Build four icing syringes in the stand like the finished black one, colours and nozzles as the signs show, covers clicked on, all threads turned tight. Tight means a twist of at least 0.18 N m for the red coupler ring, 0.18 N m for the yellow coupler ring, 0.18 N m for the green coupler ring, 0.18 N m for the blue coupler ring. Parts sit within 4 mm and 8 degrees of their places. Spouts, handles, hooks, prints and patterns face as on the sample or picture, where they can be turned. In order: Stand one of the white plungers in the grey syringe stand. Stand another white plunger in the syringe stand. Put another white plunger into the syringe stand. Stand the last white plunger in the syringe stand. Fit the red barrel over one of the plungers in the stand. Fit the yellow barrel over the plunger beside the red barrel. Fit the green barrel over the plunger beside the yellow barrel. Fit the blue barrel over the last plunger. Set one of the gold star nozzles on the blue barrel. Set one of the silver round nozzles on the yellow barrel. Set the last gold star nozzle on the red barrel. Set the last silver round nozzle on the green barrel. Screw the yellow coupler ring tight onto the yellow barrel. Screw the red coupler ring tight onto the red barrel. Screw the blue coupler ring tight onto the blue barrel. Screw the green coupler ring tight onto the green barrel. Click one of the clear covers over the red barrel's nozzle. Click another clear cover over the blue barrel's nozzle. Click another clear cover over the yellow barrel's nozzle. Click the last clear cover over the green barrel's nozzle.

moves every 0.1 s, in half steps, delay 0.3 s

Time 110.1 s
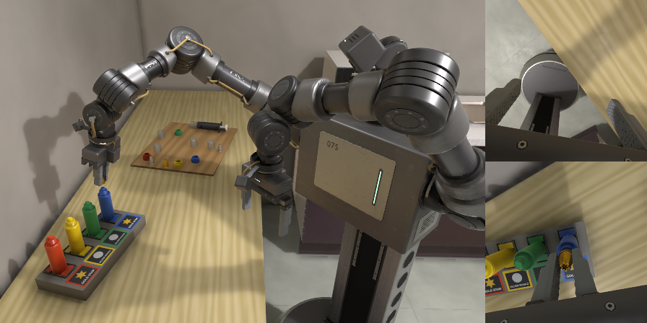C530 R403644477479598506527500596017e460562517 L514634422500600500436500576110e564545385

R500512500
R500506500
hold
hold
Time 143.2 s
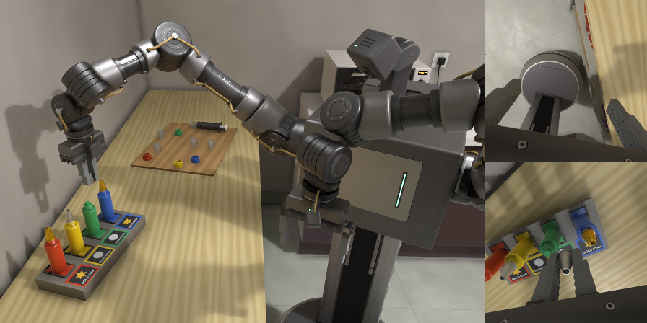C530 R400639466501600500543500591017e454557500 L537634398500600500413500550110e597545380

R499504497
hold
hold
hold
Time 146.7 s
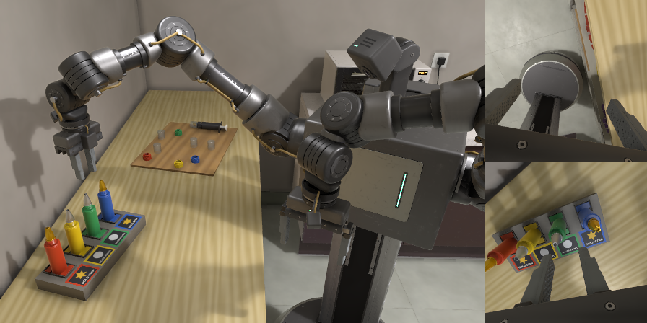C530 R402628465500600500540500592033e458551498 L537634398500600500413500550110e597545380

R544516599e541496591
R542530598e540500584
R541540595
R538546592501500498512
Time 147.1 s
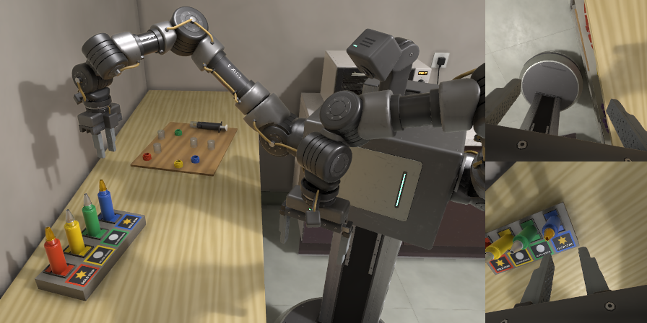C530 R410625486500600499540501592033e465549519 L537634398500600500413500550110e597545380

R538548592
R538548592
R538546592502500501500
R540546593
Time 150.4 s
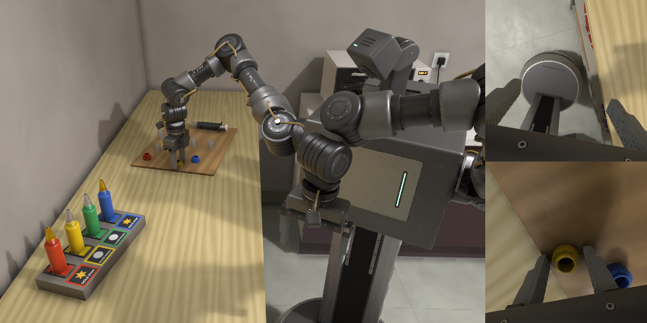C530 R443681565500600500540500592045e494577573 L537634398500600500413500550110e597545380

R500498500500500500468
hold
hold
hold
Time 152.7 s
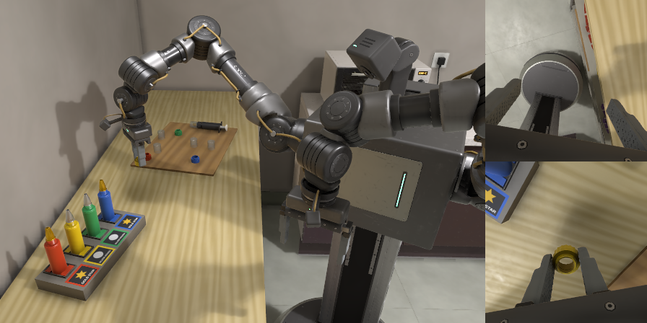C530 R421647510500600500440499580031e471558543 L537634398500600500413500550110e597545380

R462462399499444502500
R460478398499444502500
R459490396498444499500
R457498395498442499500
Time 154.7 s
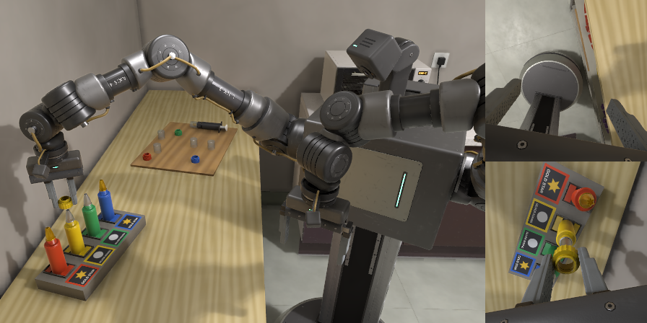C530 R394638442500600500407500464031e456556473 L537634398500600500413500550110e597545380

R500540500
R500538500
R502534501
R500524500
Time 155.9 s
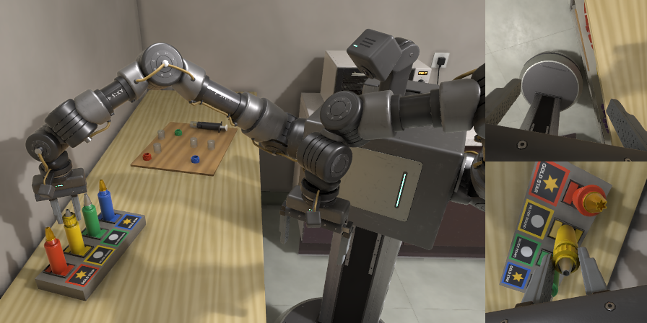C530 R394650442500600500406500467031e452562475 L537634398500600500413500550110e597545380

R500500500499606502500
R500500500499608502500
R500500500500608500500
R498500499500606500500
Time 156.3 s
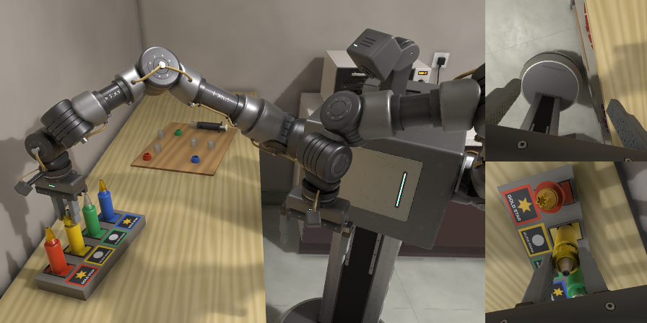C530 R394650442500600500408500539031e450565476 L537634398500600500413500550110e597545380

R499498497500606500500
R501498498499608502500
R500500500499608502500
R500500500500608500500e497508501
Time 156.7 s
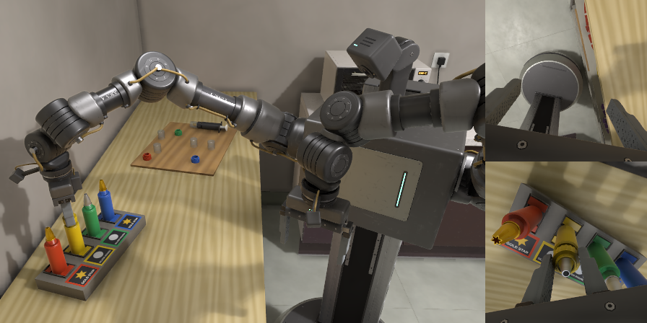C530 R394650442500600500462500592031e447569478 L537634398500600500413500550110e597545380

R500500500500608500500e501498498
R501498498500608500500
R500498500499608502500e500498504
R500500500500608500500
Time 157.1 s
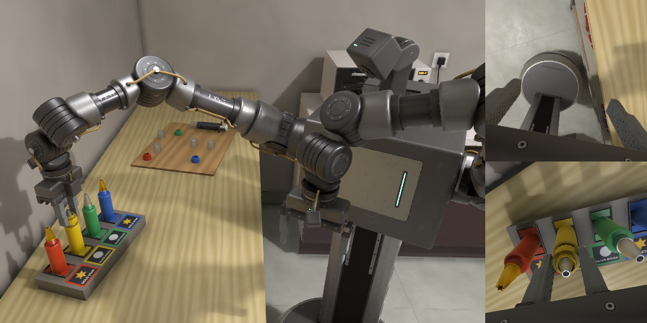C530 R394650442500600500537500593031e445572479 L537634398500600500413500550110e597545380

R500500500500608500500e502500501
R500500500500608500500e502498501
R501498498499608502500e501496503
R500498500499608502500e499498502
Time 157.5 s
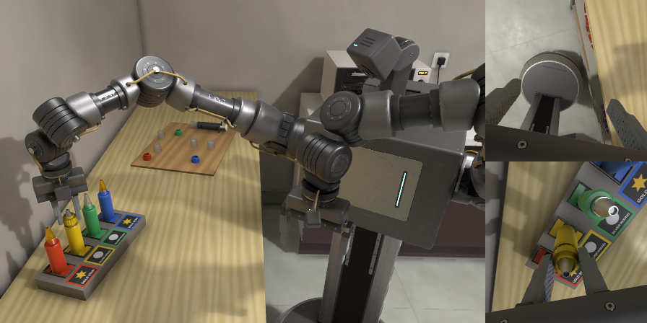C530 R394650442500600500592500540031e445572479 L537634398500600500413500550110e597545380

R500500500500608500500e500500500
R500500500500608500500e500500500
R500500500500608500500e500498500
R500500500499600502500
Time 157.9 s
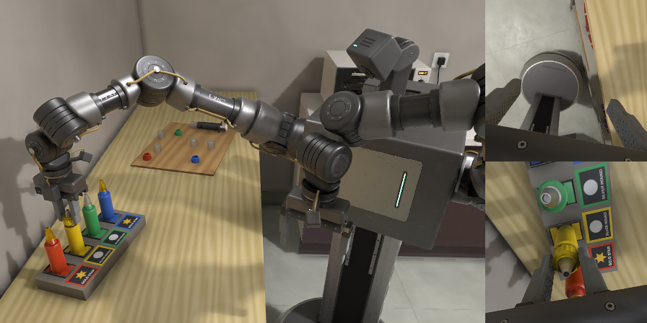C530 R394650442500600500594500465031e446572479 L537634398500600500413500550110e597545380

R500500500499566502500e500498504
hold
R498498499500504500500
hold
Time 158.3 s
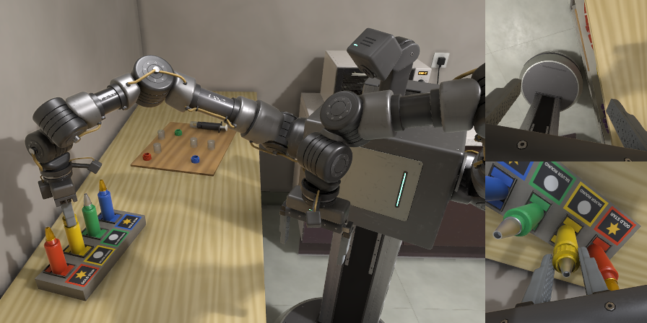C530 R394650442500600500547500412031e445572479 L537634398500600500413500550110e597545380

hold
hold
R500500500499500502512
hold
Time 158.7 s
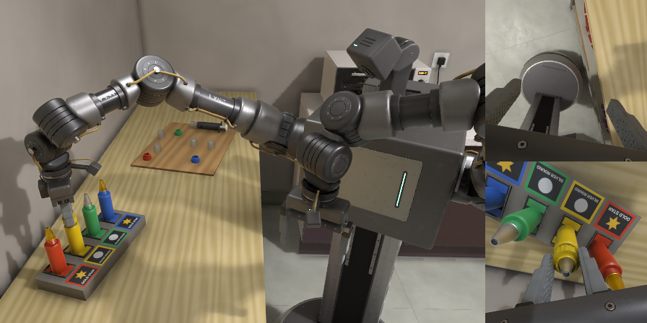C530 R394650442500600500542500409031e446571478 L537634398500600500413500550110e597545380

hold
hold
hold
hold
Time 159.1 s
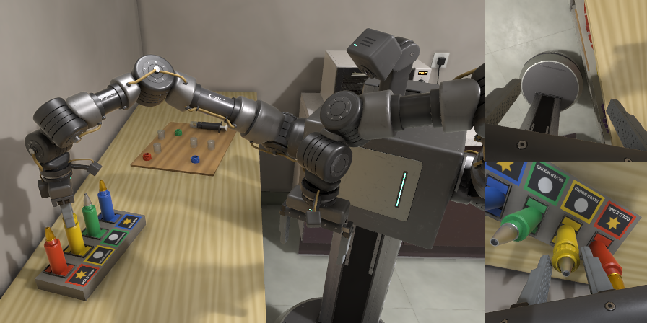C530 R394650442500600500542500409043e446571479 L537634398500600500413500550110e597545380

R500498500500454500500
R500498500500408500500
R502500501500388500500
R502500501500388500500
R503500499500384500500
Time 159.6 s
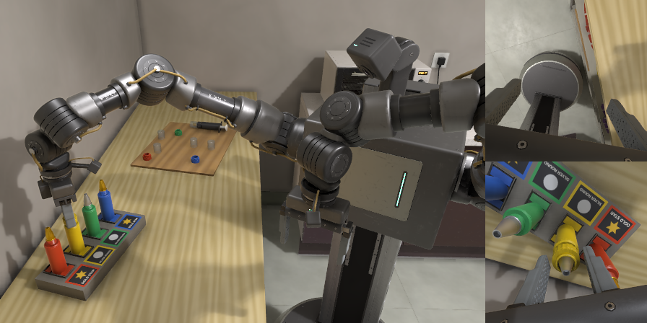C530 R394650442500600500561500420043e446571479 L537634398500600500413500550110e597545380

R500498500500386500500
R500498500500384500500
R500498500500384500500
R500500500499386502500
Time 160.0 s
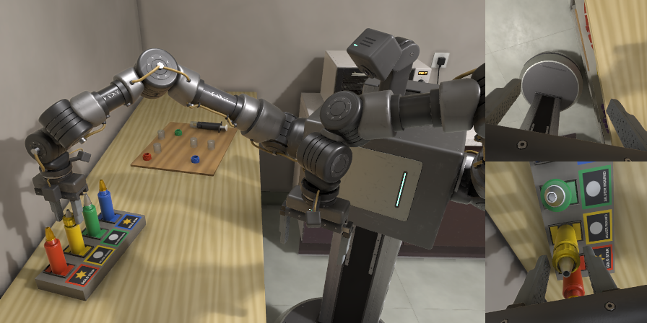C530 R394650442500600500599500490043e448567477 L537634398500600500413500550110e597545380

R500500500499388502500
R502500501500386500500
R502498501500386500500
R500498500500386500500e505494496
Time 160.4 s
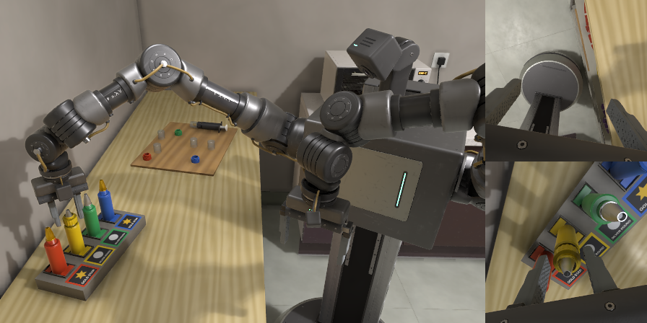C530 R394650442500600500575500566043e451563475 L537634398500600500413500550110e597545380

R500498500499384502500e496502503
R500500500499386502500
R500502500500386500500e501500498
R501498498500386500500e498502499
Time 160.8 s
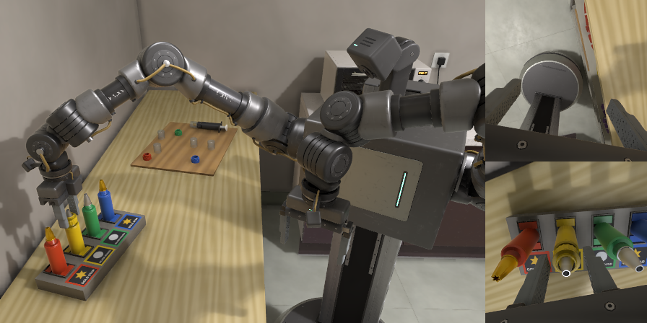C530 R394650442500600500502500600043e453560473 L537634398500600500413500550110e597545380

R501500498500386500500e500502500
R500500500500384500500e500500500
R499500502500384500500e500500500
R500498500500386500500e499500502
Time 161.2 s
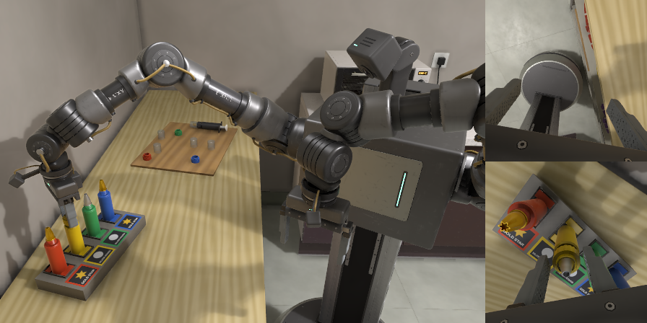C530 R394650442500600500428500569043e453560473 L537634398500600500413500550110e597545380

R502500501500386500500
R502500501500386500500e503498499
R502498501500392500500e498502504
R501498498500432500500
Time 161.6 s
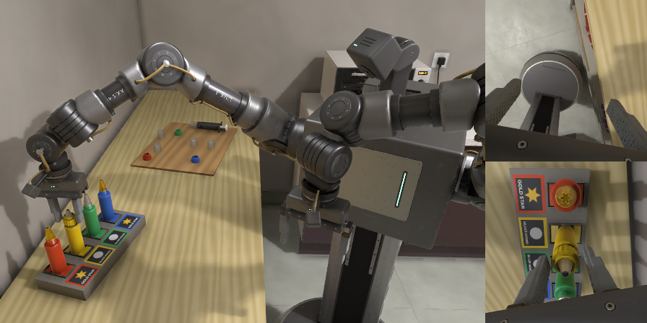C530 R394650442500600500400500494043e453560473 L537634398500600500413500550110e597545380

R500500500500474500500
R500500500
R500500500500500500460
R500500500500500500460
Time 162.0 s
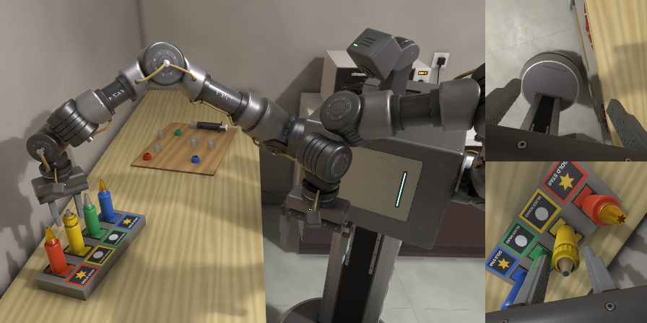C530 R394650442500600500422500437043e453560473 L537634398500600500413500550110e597545380

R500500500500500500460
R500498500500500500466
hold
hold
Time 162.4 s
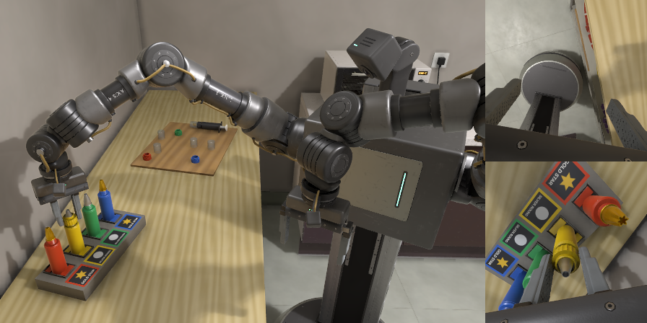C530 R394650442500600500422500437032e453560473 L537634398500600500413500550110e597545380

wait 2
R500500500499546502500
R500500500500592500500
R500500500500612500500
R500500500500614500500
R500500500500616500500
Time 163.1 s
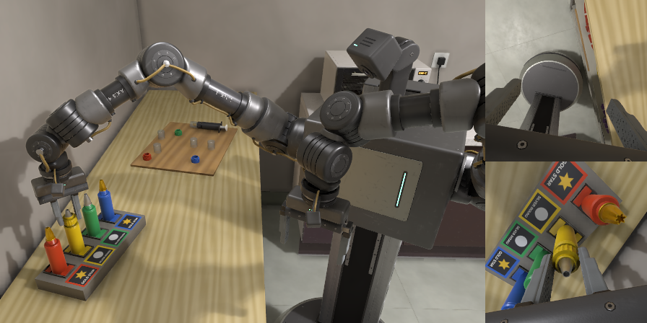C530 R394650442500600500416500446032e453560473 L537634398500600500413500550110e597545380

R500500500500614500500e484524514
R501500498499616502500
R501500498500616500500
R500498500500616500500
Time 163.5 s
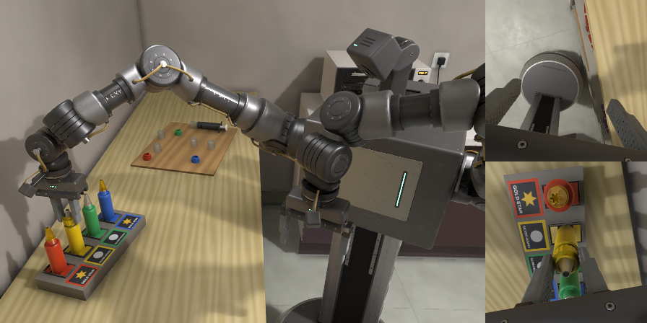C530 R394650442500600500403500525032e450564476 L537634398500600500413500550110e597545380

R501498498500614500500
R501500498499614502500
R500500500500614500500
R500500500498614499500
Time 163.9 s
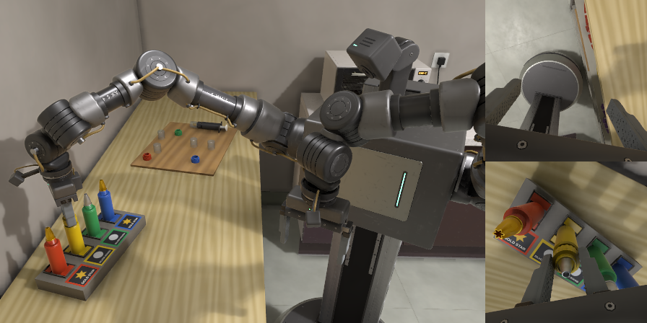C530 R394650442500600500453500588032e447568478 L537634398500600500413500550110e597545380

R500500500498614499500e496504503
R501500498500616500500
R501498498500616500500e502496501
R501500498499616502500
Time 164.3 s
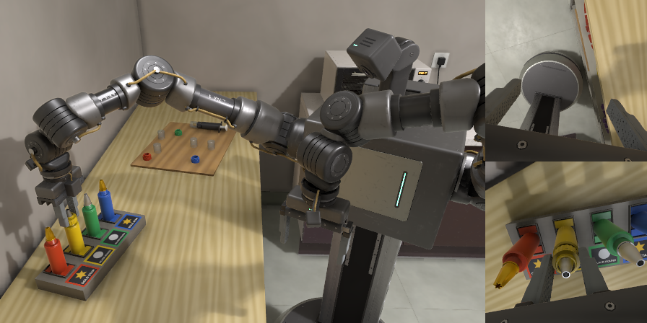C530 R394651442500600500533500595032e445572479 L537634398500600500413500550110e597545380

R501498498499614502500e501498503
R500500500500614500500e503498499
R498498499498614499500e502496501
R500498500500616500500e503496504
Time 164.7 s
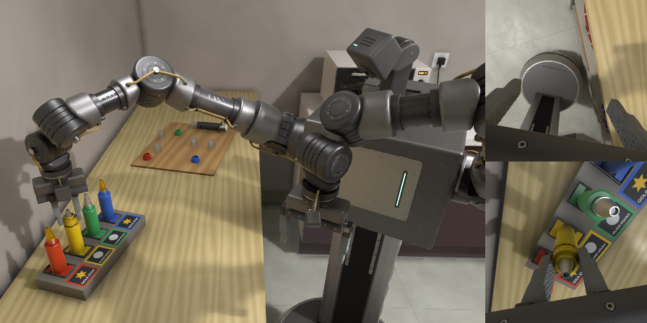C530 R394651442500600500592500540032e445572479 L537634398500600500413500550110e597545380

R500500500499616502500
R500500500499616502500e497502501
R500500500500608500500e503496499
R500498500500570500500
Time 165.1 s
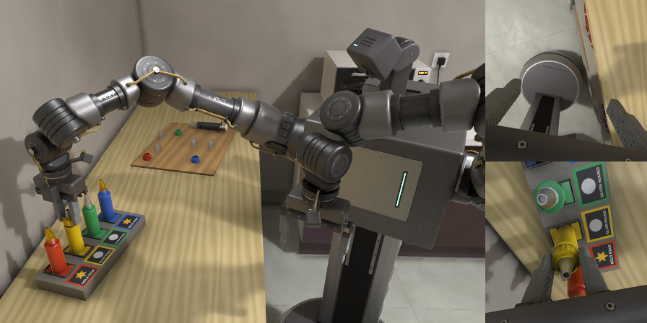C530 R394651442500600500592500460032e446572479 L537634398500600500413500550110e597545380

hold
hold
hold
R500500500499500502511
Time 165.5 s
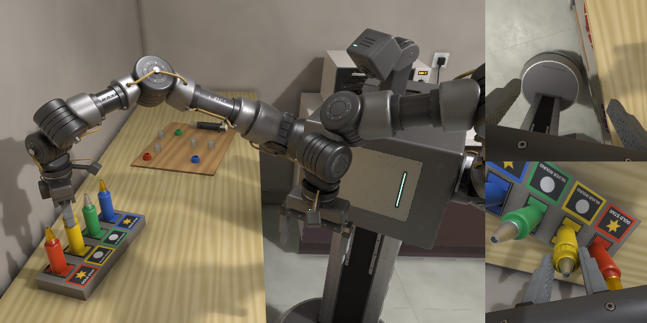C530 R394651442500600500544500410032e446572479 L537634398500600500413500550110e597545380

hold
hold
R500500500500500500500
hold
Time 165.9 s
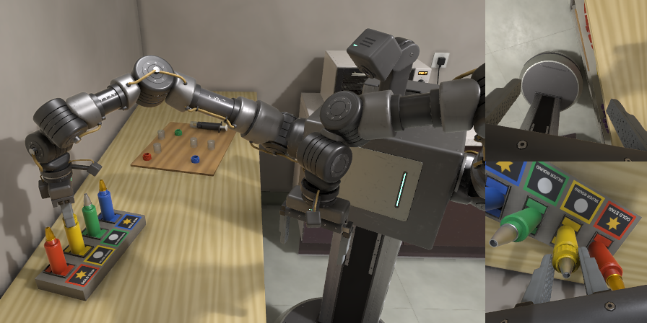C530 R394651442500600500542500409032e445572479 L537634398500600500413500550110e597545380

hold
R500500500500454500500
R500500500500408500500
R501498498500386500500
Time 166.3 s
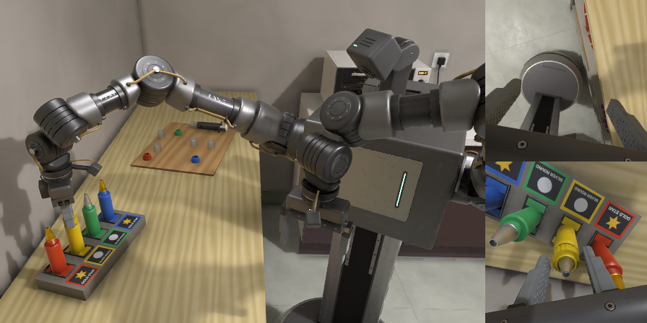C530 R394651442500600500542500409043e445572479 L537634398500600500413500550110e597545380

R501498498500386500500
R502498501500386500500
R501500503500384500500
R500498500499384502500
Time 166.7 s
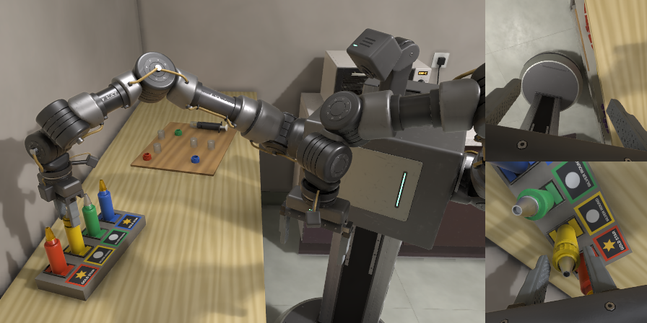C530 R394651442500600500587500451043e447569478 L537634398500600500413500550110e597545380

R500498500499384502500
R500500500500384500500
R500500500500386500500
R500500500499388502500
